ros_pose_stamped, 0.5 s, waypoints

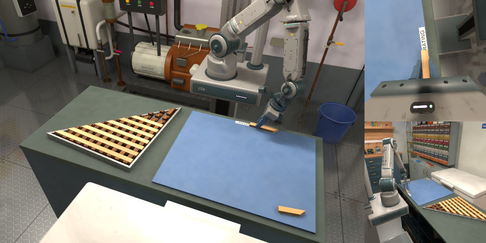R 309 241 31, -3 -40 -91, -100 7 1, 18. Base. Camera 1286 243 791, -73 -27 -63, -35 94 0
pose: {position: {x: 0.3091, y: 0.2409, z: 0.0308}, orientation: {x: 0.669, y: -0.714, z: 0.139, w: 0.153}}
gripper: {position: 0.0179}
base: {forward: 0.0000, left: 0.0000, turn_left: 0.000}

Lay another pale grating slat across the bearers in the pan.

pose: {position: {x: 0.3096, y: 0.2405, z: 0.0524}, orientation: {x: 0.669, y: -0.715, z: 0.139, w: 0.152}}
gripper: {position: 0.0000}
